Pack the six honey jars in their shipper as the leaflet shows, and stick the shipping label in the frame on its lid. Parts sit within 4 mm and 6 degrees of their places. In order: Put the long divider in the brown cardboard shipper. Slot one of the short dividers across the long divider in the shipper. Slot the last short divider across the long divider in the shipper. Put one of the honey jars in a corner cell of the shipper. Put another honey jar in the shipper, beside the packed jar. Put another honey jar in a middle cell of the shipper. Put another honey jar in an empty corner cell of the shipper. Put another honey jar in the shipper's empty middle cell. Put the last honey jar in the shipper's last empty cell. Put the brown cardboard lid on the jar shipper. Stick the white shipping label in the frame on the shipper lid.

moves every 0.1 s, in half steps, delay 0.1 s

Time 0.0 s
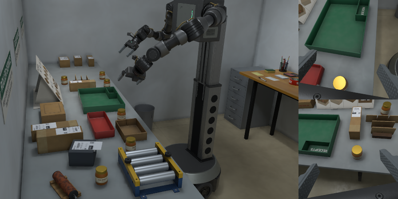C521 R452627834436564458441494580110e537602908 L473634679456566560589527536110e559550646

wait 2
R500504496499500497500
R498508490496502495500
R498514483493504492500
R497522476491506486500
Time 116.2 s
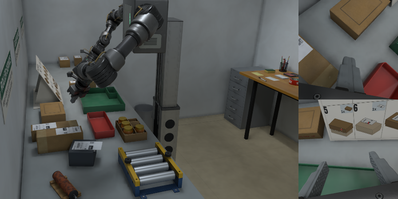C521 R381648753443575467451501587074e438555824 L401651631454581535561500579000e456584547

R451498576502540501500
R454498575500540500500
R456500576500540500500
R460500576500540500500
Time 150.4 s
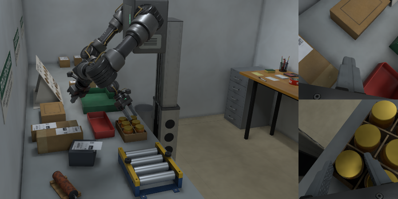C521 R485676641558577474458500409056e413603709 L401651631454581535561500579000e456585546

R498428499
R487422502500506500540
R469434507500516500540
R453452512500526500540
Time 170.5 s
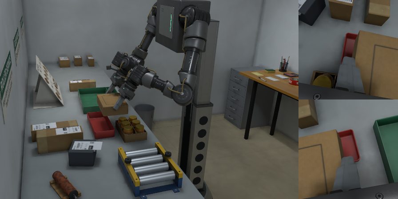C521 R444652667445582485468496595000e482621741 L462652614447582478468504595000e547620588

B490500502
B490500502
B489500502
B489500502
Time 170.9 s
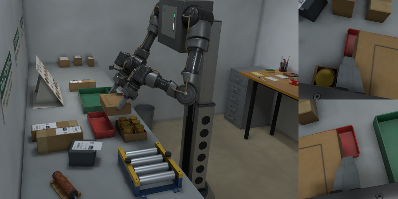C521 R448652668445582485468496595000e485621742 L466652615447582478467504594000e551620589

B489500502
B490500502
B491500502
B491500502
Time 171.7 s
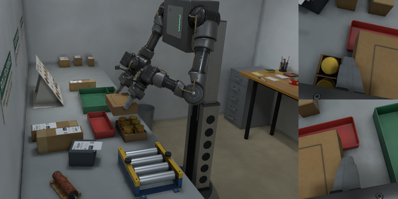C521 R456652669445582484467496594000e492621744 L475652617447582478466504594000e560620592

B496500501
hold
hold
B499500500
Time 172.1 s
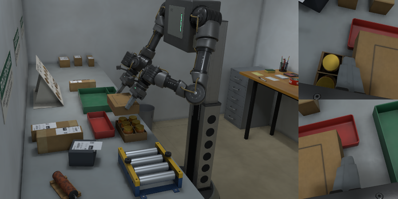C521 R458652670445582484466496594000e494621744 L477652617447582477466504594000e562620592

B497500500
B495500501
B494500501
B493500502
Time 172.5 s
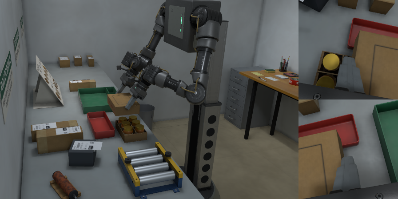C521 R458653670445582484466496594000e495621745 L477653617447582477466504594000e563620593

B491500502
B490500502
B490500502
B490500502
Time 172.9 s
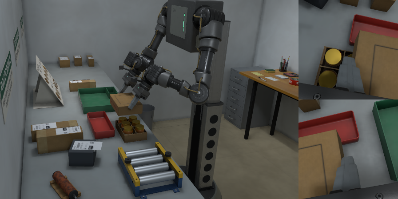C521 R462652670445582484466496594000e498621745 L481652618447582477465504594000e567620594

B490500502
B490500502
B491500502
B493500501
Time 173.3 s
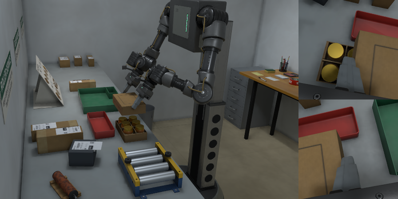C521 R466652671445582484465496594000e502621746 L486652619447582477465504594000e571620595

B495500501
B496500501
hold
hold
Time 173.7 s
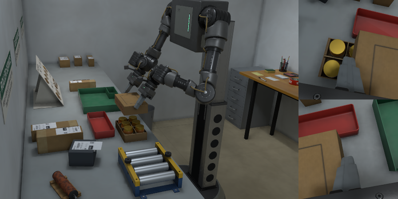C521 R469652672446582483465496594000e504621747 L489652619447582477465504593000e574620596

hold
hold
R505498473 L501498480
R507498447e468480465 L503498454
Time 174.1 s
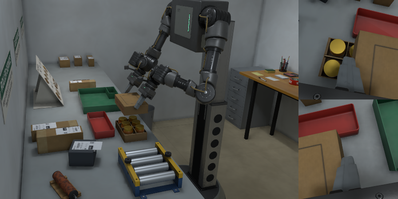C521 R469652672446582483465496594000e503620746 L489652619448582477465504593000e575620595

R508500419e455466443 L505502426
R509508405e451456425 L505508412
R510524408e447448425 L504526419
R508540432e446446440 L504542441
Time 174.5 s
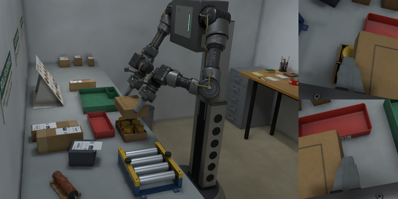C521 R470653658445582483465496594000e496615737 L489653606448582476464504593000e577610579

R506548463497500501500e454454463 L501548471
R504548488e465464480 L500548496
R503546499e476476490 L500544504
R501538498e483482493 L500538504
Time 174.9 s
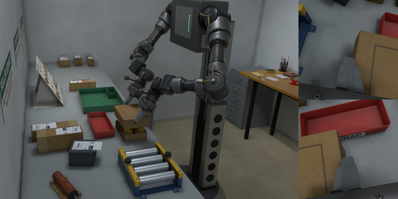C521 R471663649445582484466495594000e487605728 L490663597448582477464504593000e580601568

R502530496 L499532502500502500500
R502526496 L499526502
R504526497 L500524504
R501526498 L499526506
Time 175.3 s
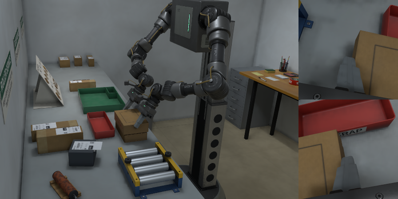C521 R471670650445582483465496594000e484603727 L490670597447582477465504594000e580601568

R501530498 L499530506
R499530497 L497530505
R502520496 L498520504
hold
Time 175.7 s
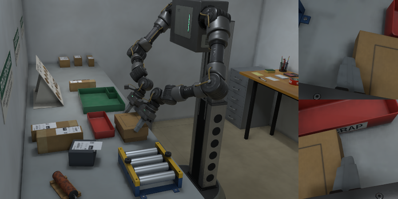C521 R470676650445582483465496594000e484601725 L490676597447582477465504594000e579602570

hold
hold
R500494504 L503496499
R498488508 L503490495
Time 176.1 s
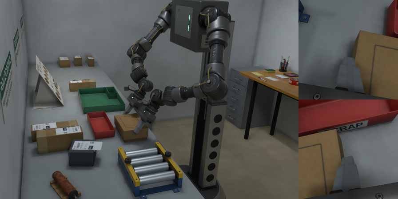C521 R471677650445582483465496594000e484601725 L490677597447582477465504594000e579602570

R498474508 L504472493
R500456504 L502454496
R499432502500502500500 L500434500
R497420501498504499532 L500424500
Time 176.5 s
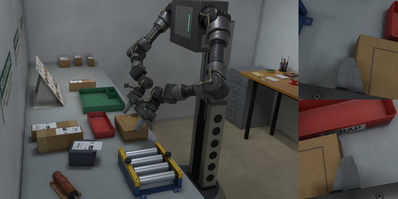C521 R470672651445582483465496594000e483602727 L491672596447582477465504594000e580601568

R490428506494512499500 L500432500
R483450516489522499500 L500448500500500500540
R476476519485530499500 L500472500500500500540
R474490520483534498500 L498490499500500500540
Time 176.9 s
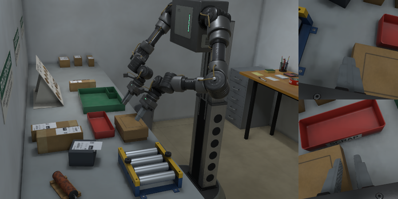C521 R468657653445582484475502597032e489609732 L491657596447582477465504594000e580599566

R471496521480536499500 L499500502500500500540
R473498522480536499500 L499502502500500500540
R476498521480534499500 L500500500500500500540
R476496521480534499500 L500500500500500500540
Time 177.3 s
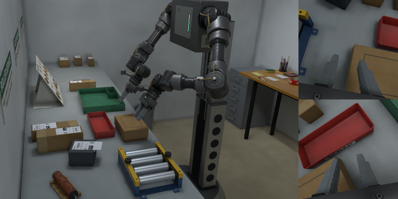C521 R463657656442581487498514599032e488609736 L490657596447582477465504594042e580599566

R476498521480534499500 L500500500500500500540
R473498522479534501500 L500500500500500500539
R474498520479534501500
R474496520479534501500
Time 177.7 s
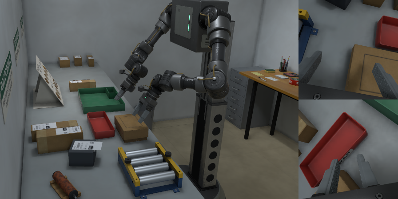C521 R458656661440579490522528593032e486609740 L490657596447582477465504594100e580599566

R476498521478534500500
R476498521478534500500
R473498522479534501500
R473496522479534501500
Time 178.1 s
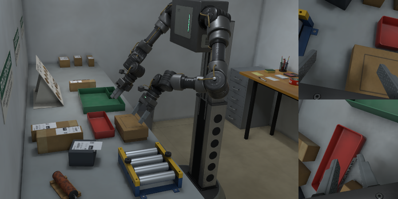C521 R452656665438578493544542580032e484608744 L490657596447582477465504594110e580599566

R474496520479532501500
R476498521479532501500
R476498521478534502500
R475498523478534502500
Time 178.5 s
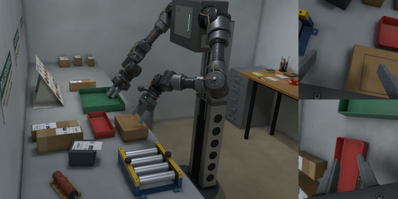C521 R447655669437577496561552560032e483608747 L490657596447582477465504594110e580599566

R473498522478532502500
R473498522478532502500
R474496520478534502500
R476496521480534503500
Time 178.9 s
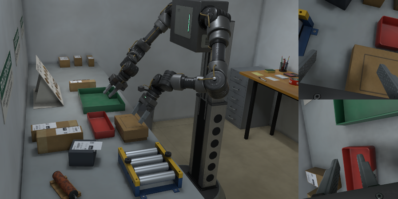C521 R441655674435576500571561535032e481607751 L490657596447582477465504594110e580599566

R476496521479532505500
R475498523478532504500
R473498522478532504500
R473498522478534504500
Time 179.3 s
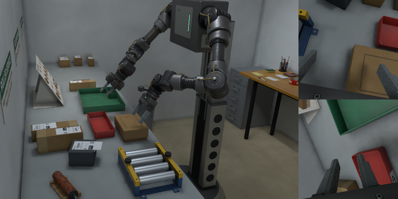C521 R435654679434575504575566503032e480605754 L490657596447582477465504594110e580599566

R476496521479532505500
R476498521479532505500
R476498521479530505500
R476498519478530507500
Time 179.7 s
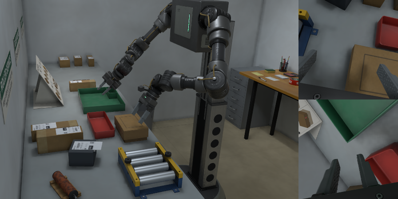C521 R430654683433573508571567479032e479604755 L490657596447582477465504594110e580599566

R476496519478530507500
R479498518481528506500
R486498513487518502500
hold
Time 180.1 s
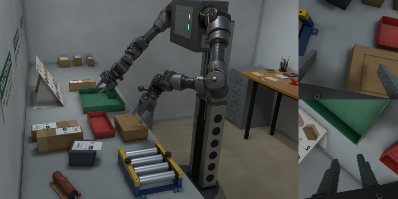C521 R426653687432572512561565454032e478604756 L490657596447582477465504594110e580599566

R500500500500500500500
hold
B500500501
B501500506
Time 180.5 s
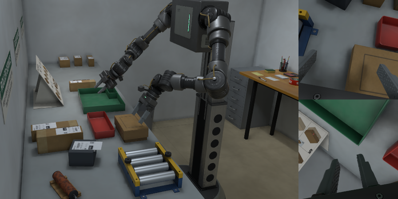C521 R425653687432572512559564451032e478604756 L490657596447582477465504594110e580599566

B504500517
B507500530
R500496496 L501498498 B510500542
L502500496 B512501552
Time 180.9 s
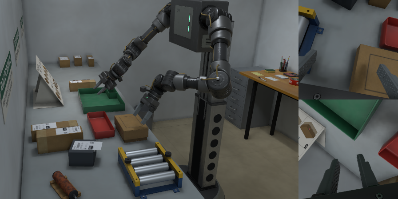C521 R425653680431572509562564454032e474604751 L494657592448582475461504592110e585599566

R500498496 B515501562
B516501568
R501500498 B518501573
B518501578
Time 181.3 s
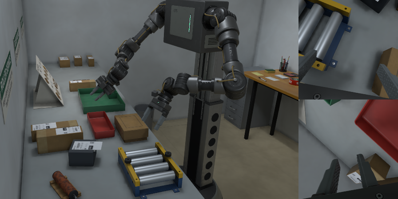C521 R426653646431572495569564467032e459604721 L512657573454582465444504583110e609599566

L501500498 B519501580
B519501580
B518501577
B517501573
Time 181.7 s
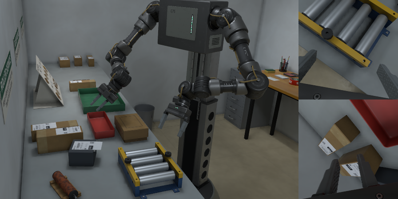C521 R435653612433572481575564482032e452603697 L533657558462582456428504570110e627599570

B516501566
B514501559
B512501549
L499498502 B509501538
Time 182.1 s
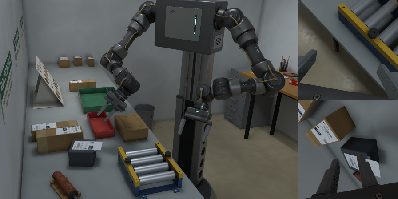C521 R450653581438572469577564497032e450603668 L557657549471582450416504554110e647599579

R498498504 B506500526
L496498503 B503500515
R497502505 L496502503
L496502503
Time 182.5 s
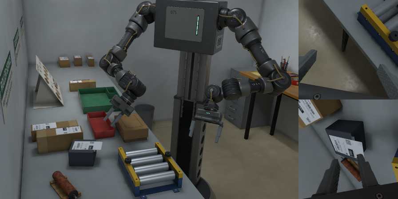C521 R458653569441572463576564504032e451603656 L568657546476582448411504546110e654599584

hold
hold
hold
R497516489
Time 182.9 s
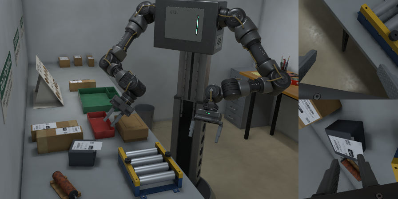C521 R458653570441572463577564504032e450604656 L567657546476582447411504546110e654599584

R494538477
R490562463
R488574453500498500500
R486570454
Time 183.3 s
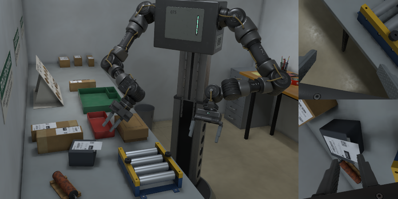C521 R456663564441572463576564504032e457604651 L567657546476582447411504546110e654599584

R484556462
R479538471498498499500
R476522476
R473512479
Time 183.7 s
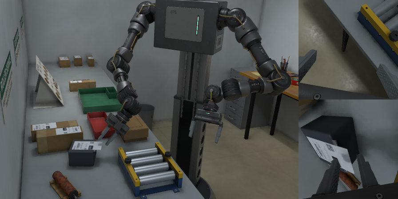C521 R452673556442572462576564504032e463603645 L568657546476582447411504546110e654599584

R474504480
R481490488
R489476494
R493470501
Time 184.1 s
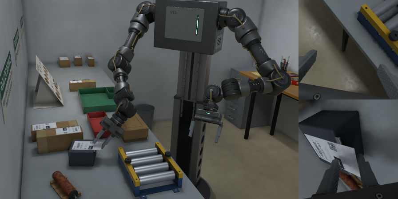C521 R448673553442572462577564505032e463602644 L567657546476582447411504546110e654599584

R493470501
R496482500
hold
hold
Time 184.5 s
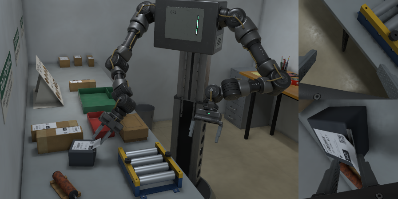C521 R447668553442572462577564505032e461601645 L567657546476582447411504546110e654599584

R500498500500500500468
hold
hold
hold
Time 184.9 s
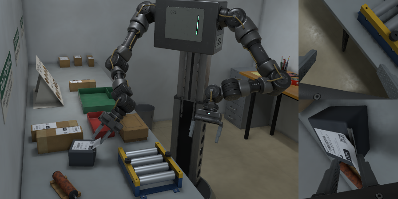C521 R447668553442572462577564505026e460601645 L568657546476582447411504546110e654599584

hold
R500500500
hold
hold
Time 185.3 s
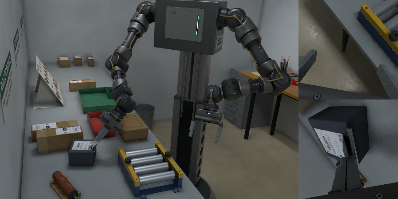C521 R447668553442572462577564505000e461601645 L568657546476582447411504546110e654599584

R496486500
R491472500
R487466500
R485466499
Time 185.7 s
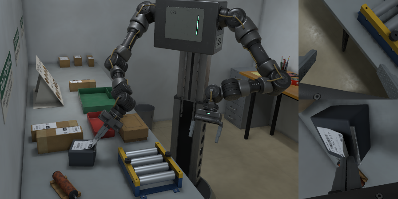C521 R446664553442572462577564505000e458600646 L568657546476582447411504546110e654599584

R485464499
R488460498
R492450498
R496438500
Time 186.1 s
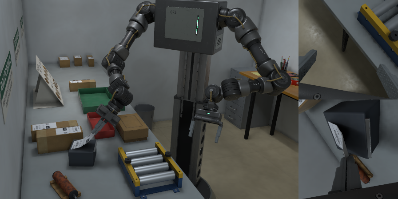C521 R443656553442572462577564505000e454599647 L567657546476582447411504546110e654599584

R499428506500496500500
R504430513500492500500
R509450527500482500500
R515474540500470500500
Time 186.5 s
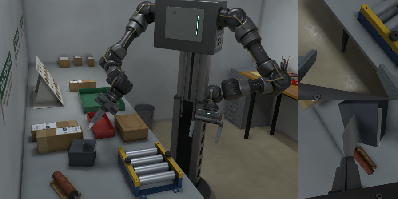C521 R443644554443572460577564507000e451599650 L567657546476582447411504546110e654599584

R519492550500464500500
R522498552500462500500
R523502555500460500500
R521502554500460500500e477518578
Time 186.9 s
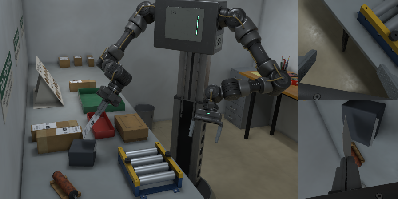C521 R447640563454572448573564525000e445604664 L567657546476582447411504546110e654599584

R523502555500460500500e481514576
R524502553500460500500e485512573
R525502556500460500500e485508569
R523502555500460500500
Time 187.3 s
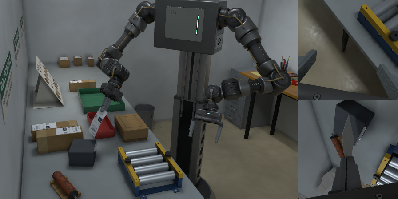C521 R452640575471572437562564545000e441607680 L567657546476582447411504546110e654599584

R523502555500460500500
R523502555500460500500
R524502558501460498500
R524502558501460498500
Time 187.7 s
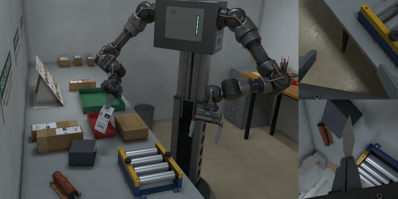C521 R457640587490572431546565560000e435605693 L567657546476582447411504546110e654599584

R524500558500460500500
R525502560500460500500
R525502560500460500500
R523502559501460498500
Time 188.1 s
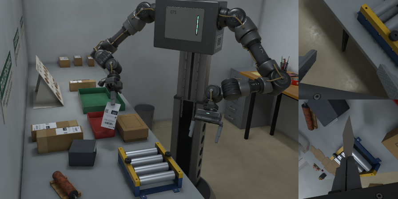C521 R462641599510572431527564571000e428599705 L567657546476582447411504546110e654599584

R523500559501458498500
R523500559500460500500
R525502560500460500500
R523500559500460500500
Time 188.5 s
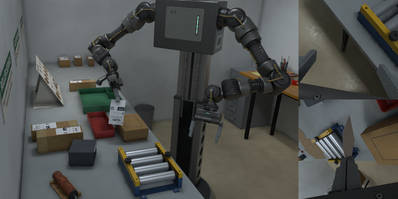C521 R467641611529572437506564576000e423593713 L567657546476582447411504546110e654599584

R521500558500462500500
R523502559501462498500
R521502558501464498500
R518500552500468500500
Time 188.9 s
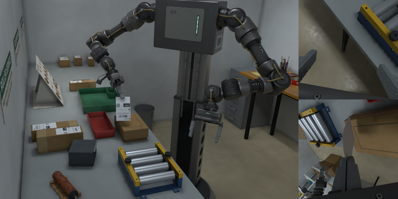C521 R472641624546572448484564575000e420586719 L567657546476582447411504546110e654599584

R512500533500480500500
hold
hold
hold
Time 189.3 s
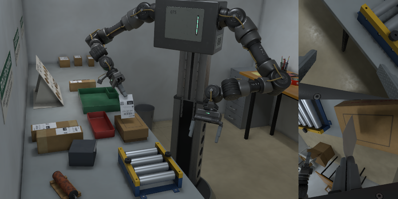C521 R474641631553572455474564572000e419583721 L567657546476582447411504546110e654599584

hold
R512506486500498500500
R524514472
R536520458
